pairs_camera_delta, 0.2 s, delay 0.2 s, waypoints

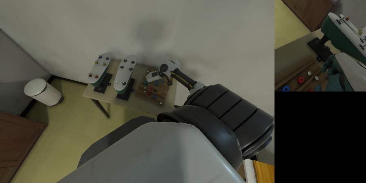R 98 -41 810, 0 48 88, -100 -2 1, 19, tips 17 23 107, 17 70 108, 7 44 74, -10 40 66, -21 39 59. Base. Head -33 61. Camera 785, 0 -48 -88

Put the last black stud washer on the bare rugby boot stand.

position x=+43 y=+26 z=+61 rotation rx=+0.1 ry=+1.5 rz=+2.2 grip=-1 thumb thumb_x=+1 thumb_y=+0 thumb_z=+1 middle middle_x=+0 middle_y=+0 middle_z=+0 ring ring_x=+0 ring_y=+1 ring_z=-1 little little_x=+0 little_y=+0 little_z=+0 | base forward=+0 left=+0 turn_left=+0.0 | head pan=+0.2 tilt=-0.1
